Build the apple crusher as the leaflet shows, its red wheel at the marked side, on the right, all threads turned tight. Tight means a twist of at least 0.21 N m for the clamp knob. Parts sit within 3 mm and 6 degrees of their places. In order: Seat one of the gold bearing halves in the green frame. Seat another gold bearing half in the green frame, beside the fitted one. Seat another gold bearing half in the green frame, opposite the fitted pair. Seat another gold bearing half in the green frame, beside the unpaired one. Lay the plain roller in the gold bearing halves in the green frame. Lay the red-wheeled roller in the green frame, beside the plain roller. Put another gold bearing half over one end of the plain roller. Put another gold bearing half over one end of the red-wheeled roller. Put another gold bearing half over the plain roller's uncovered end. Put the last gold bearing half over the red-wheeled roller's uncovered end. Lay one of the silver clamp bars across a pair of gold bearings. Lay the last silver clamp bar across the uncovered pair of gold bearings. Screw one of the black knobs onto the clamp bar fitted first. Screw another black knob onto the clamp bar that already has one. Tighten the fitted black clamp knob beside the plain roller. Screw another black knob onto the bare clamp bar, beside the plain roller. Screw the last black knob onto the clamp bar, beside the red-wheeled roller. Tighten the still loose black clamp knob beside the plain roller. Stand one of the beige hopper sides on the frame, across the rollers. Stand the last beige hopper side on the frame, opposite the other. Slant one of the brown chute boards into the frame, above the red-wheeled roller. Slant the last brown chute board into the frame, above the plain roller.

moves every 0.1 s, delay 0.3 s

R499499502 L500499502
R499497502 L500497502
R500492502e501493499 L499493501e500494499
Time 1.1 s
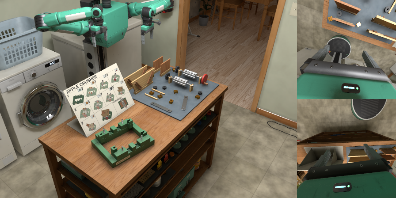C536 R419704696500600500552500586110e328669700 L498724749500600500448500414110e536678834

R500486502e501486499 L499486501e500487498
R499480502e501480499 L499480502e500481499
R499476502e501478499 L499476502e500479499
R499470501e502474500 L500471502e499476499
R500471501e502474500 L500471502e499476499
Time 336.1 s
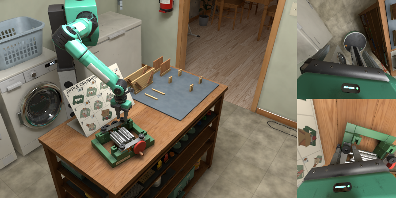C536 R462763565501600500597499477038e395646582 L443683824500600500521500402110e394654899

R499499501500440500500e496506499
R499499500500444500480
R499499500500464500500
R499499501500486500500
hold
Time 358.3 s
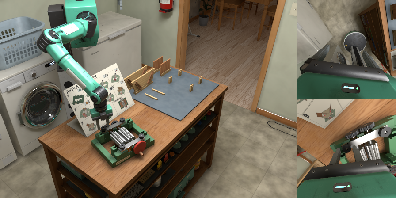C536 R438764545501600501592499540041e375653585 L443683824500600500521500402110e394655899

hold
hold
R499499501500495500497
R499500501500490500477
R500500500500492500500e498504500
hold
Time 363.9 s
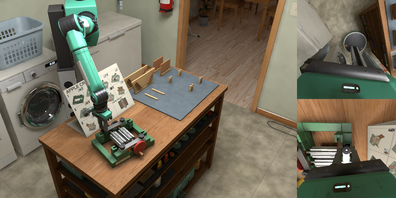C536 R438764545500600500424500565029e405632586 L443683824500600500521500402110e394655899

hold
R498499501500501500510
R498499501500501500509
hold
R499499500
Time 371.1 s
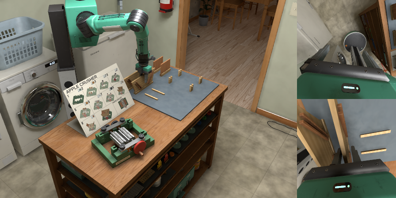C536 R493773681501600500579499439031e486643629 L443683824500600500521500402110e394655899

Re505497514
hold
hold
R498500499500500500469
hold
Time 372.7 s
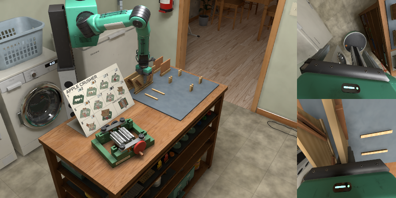C536 R493771679501600500578499438009e483636628 L443684824500600500521500402110e394655899

R499489439500503500500e459489462
R494488436500503500500e455489464
R491488436499503500500e455489469
R488487437499503500500e457487476
R485487438499503501500e460484482
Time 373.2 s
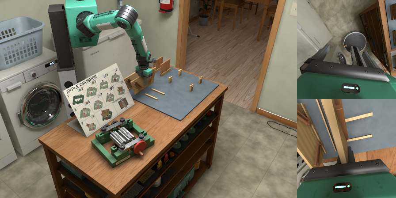C536 R493764653501600501576500435009e462630608 L443684824500600500521500402110e394655899

R481487439499503501500e463483488
R478487438499503500500e463483491
R475486440499503500500
R474486440499503500500
R473486440499504500500
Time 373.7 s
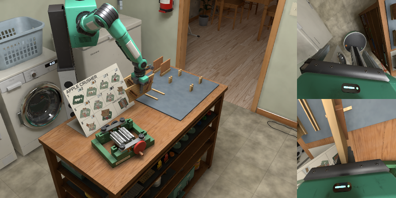C536 R485758621500600501572501431009e440622599 L443683824500600500522500402110e394655899

R473487440499504501500
R473487441499503501500e470495495
R473487441499503500500e472497496
R473486440499503500500
R473486442499503500500
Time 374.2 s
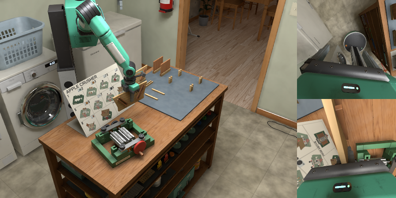C536 R472752590500600501568501427009e421618595 L443683824500600500521500402110e394655899

R475487446499503500500
R478490452499503500500
R482498462
R487507473500501501500
R492516485
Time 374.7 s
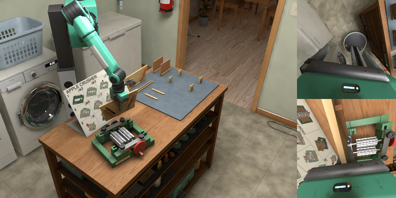C536 R458746560501600501564500423009e406620592 L443683824500600500521500402110e394655899

R496522494
R498521499
R499516501
R499508501
hold
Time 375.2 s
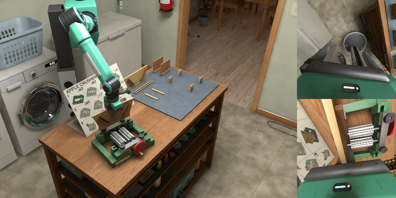C536 R453753550499600501563501422009e407628588 L443683824500600500521500402110e394655899

hold
hold
hold
hold
hold
R498498502
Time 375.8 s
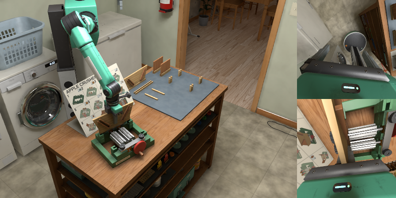C536 R454757550500600501563501422009e408630587 L443683824500600500521500402110e394655899

hold
hold
hold
R499498500
hold
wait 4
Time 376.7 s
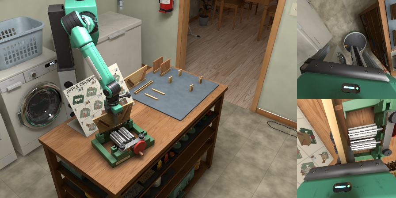C536 R453757550500600501563501422009e408630587 L443683824500600500521500402110e394655899

hold
R500499501
R501499501499500499500
R501500501
R500502501499500499500
R500503501
R499504501
R499504500
R498505501
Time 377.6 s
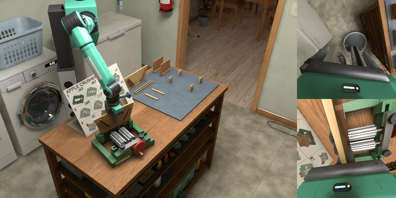C536 R454758550501600500563499422009e409630587 L443683824500600500521500402110e394655899

R499498501500500500500
R499497501499500501500
hold
hold
hold
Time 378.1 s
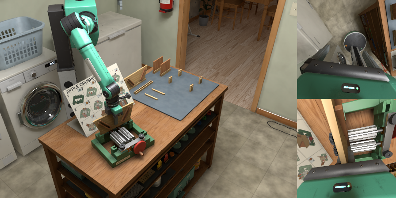C536 R454759550502600500563499422009e408631587 L443683824500600500521500402110e394655899

hold
hold
R500499501
R501500501499501501500
R501500500
hold
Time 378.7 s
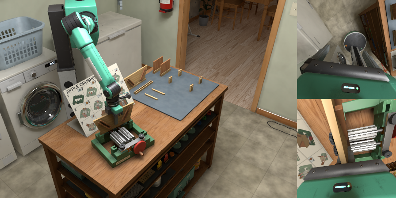C536 R454759550501600500563499422009e408631587 L443683824500600500521500402110e394655899

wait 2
R499500500
R499500501
R498500502
R497500502
R497500502
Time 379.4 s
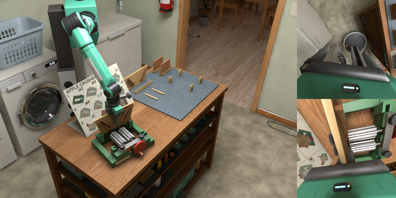C536 R455759550501600500563499422009e409631587 L443683824500600500521500402110e394655899

hold
R498500501500500501500
R499500500
hold
hold
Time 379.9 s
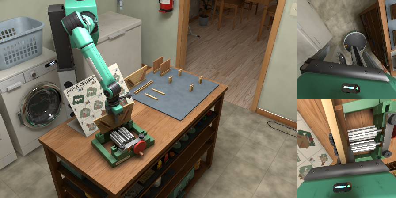C536 R455759551502600499563498422009e409630587 L443683824500600500521500402110e394655899

R498500500
R497500498
R495499497
R495499497
R496500497499501501500
R497499498499502500500
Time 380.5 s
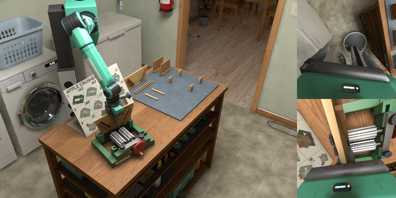C536 R454759550501600500563499422009e408631587 L443683824500600500521500402110e394655899

hold
R498499498499502500500
hold
R497500499500500500500
R497500499500498500500
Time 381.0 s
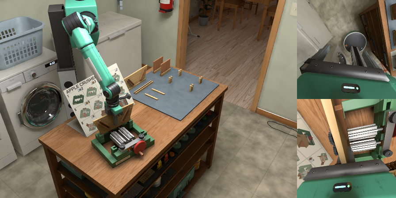C536 R454759550501600499562499422009e409631587 L443683824500600500522500402110e394655899

R496499499
R496499499499498500500
R497499500
R498499500
R499499501500500501500
R500499501500501501500
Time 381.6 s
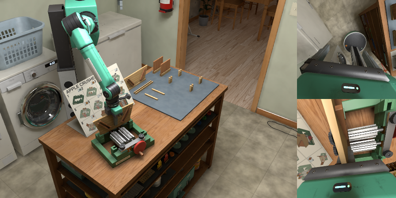C536 R454759550502600499563499423009e408631587 L443683824500600500522500402110e394655899

hold
hold
hold
R499498501
R500499501
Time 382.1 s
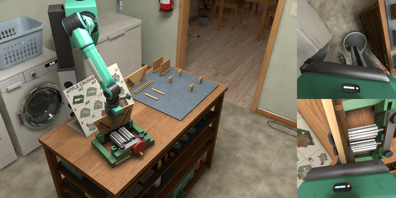C536 R454760550500600499563499422009e409631587 L443683824500600500521500402110e394655899

R500500501
R500502501
R500503501
R500504501
R500504501
R499505502
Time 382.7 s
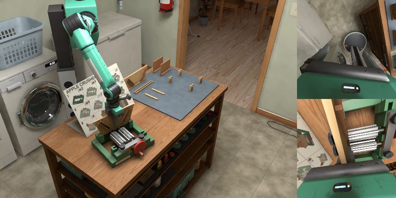C536 R454761550500600499563499422009e410632586 L443683824500600500521500402110e394655899

R499504502
R500503501
R500502501
hold
hold
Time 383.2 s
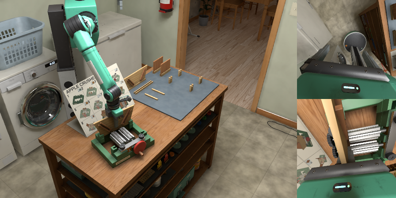C536 R454764550500600499563499422009e411634586 L443683824500600500521500402110e394655899

hold
R500499501500500499511
hold
hold
hold
hold
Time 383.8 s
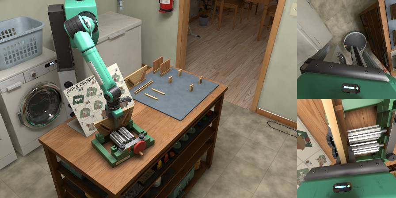C536 R455764550501600499563499422020e411634585 L443683824500600500522500402110e394655899

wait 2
R498489501
R498477501
R499465501
R499458501
R499454501
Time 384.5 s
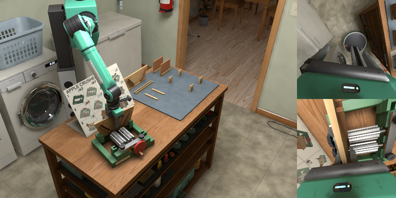C536 R454760550501600499563499422020e409631587 L443683823500600500521500402110e394655899

R500453502
R502455509500497500500
R504457517500492500500
R508465530500486500500
R512473542500481500500
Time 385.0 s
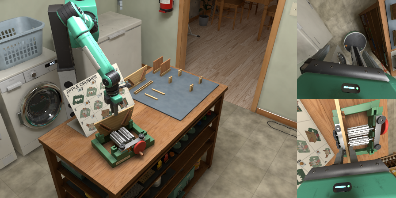C536 R455737552501600499564498423020e402617593 L443683824500600500521500402110e394655899

R516481552500477501500
R518485557501474501500
R519487560501473500500
R518487560501473500500
R518487561501473500500
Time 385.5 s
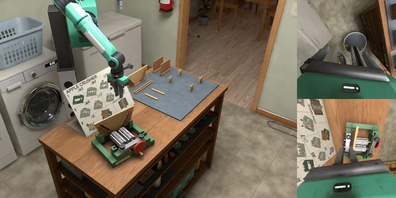C536 R462724574500600499587499450020e399606601 L443683824500600500522500402110e394655899

R518487560501473500500
R519487560501473500500
R518487559501473500500e515498502
R517488556501474500500
R515490550501477500500
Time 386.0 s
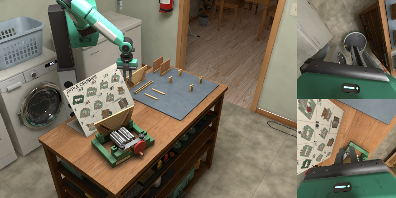C536 R473718605500600499600500497020e402602604 L443683824500600500521500402110e394655899

R512496540501482500500
R508503527501487500500
R505510516501492500500
R502513508
R500510503
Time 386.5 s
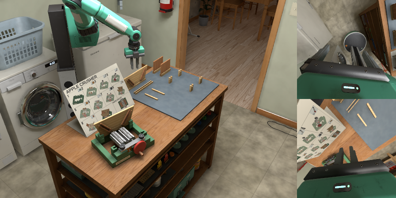C536 R481715628500600499594500534020e411604603 L443683824500600500521500402110e394654899

R499503501
hold
hold
hold
hold
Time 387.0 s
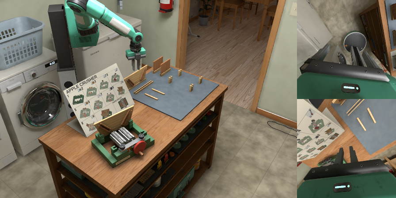C536 R482719630500600500593500537020e414606602 L443683824500600500521500402110e394654899

R499500499
hold
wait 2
Re499505495
R499499500500499500500e493517486
Re489528478
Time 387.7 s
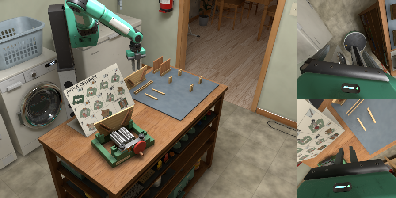C536 R482719630500600500593500537020e414606602 L443683824500600500521500402110e394655899

Re489533476
Re490534478
Re492535480
Re493534482
R499499500e494533484
